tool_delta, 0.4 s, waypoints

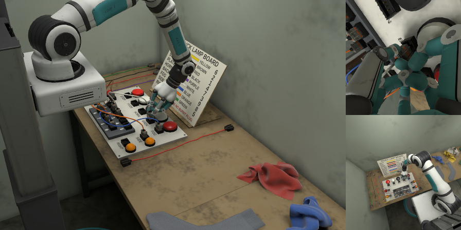R -84 828 1327, -55 82 -13, 47 18 -86, 15, tips 0 -22 152, 25 -10 108, -4 -6 133, -6 16 145, 20 6 93. Base. Camera 894, 0 54 84, 100 -1 0

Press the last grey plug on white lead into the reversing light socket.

R505502507500500500486t500520491m499501500r505480488l499500501 B500500500
